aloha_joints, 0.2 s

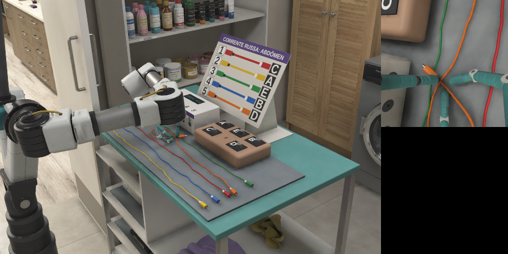R joints 103 24 -94 100 -115 92 99, 615 -31 8, 45 -18 -87, -81 33 -48, 19, tips 0 -18 186, 14 7 183, -13 7 184. Torso joints 251. Base. Camera -176 -1384 832, 49 75 -44, 83 -56 -4
[1.789, 0.412, -1.634, 1.746, -1.999, 1.603, 1.723, 0.11, 0.000, -0.018, 0.186, 0.014, 0.007, 0.183, -0.013, 0.007, 0.184, 0.251, 0.000, 0.000, 0.000]

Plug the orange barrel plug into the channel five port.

[1.782, 0.412, -1.640, 1.735, -2.002, 1.595, 1.715, 0.45, 0.000, -0.048, 0.201, 0.042, 0.024, 0.201, -0.042, 0.024, 0.200, 0.250, 0.000, 0.000, 0.000]
